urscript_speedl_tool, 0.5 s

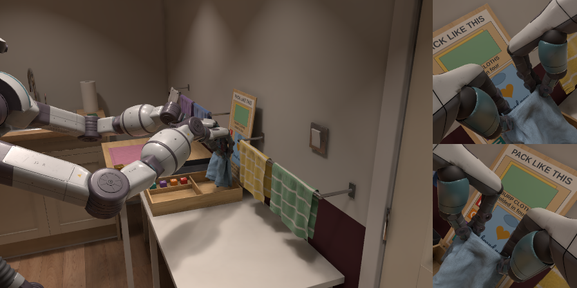R 29 527 1482, 31 90 30, 70 -43 58, 0, tips 22 46 154, 25 67 155, 5 61 155. L -7 523 1568, 44 90 -1, -90 44 -2, 0, tips 22 -44 154, 29 -65 156, 6 -63 154. Base. Camera 1543, 0 31 95, 100 1 0

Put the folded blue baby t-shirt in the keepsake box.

speedl(in_tool([-0.003, -0.052, 0.058, 0.00, 0.00, 0.00]), a=5) # right
rq_move(255) # right
set_thumb([0.000, 0.000, 0.000]) # right
set_index([0.000, 0.000, 0.000]) # right
set_middle([0.000, 0.000, 0.000]) # right
speedl(in_tool([0.012, 0.048, 0.062, 0.00, 0.00, 0.00]), a=5) # left
rq_move(255) # left
set_thumb([0.000, 0.000, 0.000]) # left
set_index([0.000, 0.000, 0.000]) # left
set_middle([0.000, 0.000, 0.000]) # left
set_base([0.000, 0.000, 0.000])
